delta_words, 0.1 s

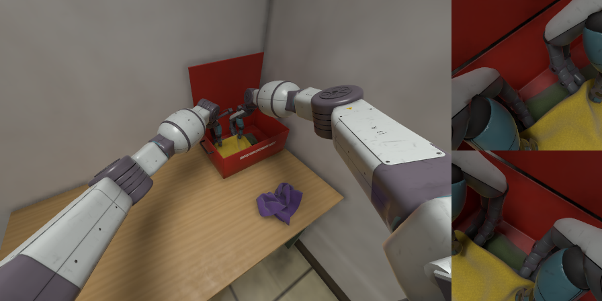R 68 657 782, 6 94 -34, -59 31 74, 18, tips 21 40 153, 30 76 154, 6 80 155. L -36 657 724, 25 94 -24, 28 -31 -91, 18, tips 21 -39 153, 30 -77 154, 6 -77 154. Base. Head -12 45. Camera 1546, 0 71 71, 100 0 0

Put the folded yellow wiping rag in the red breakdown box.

R left 4 up 7 away 5 tipaway 4 tipleft 2 open 5t500496500i500504500m500501500 L left 2 up 6 away 6 tipaway 4 tipleft 2 open 6t500504500i500496500m500496500 B500500500
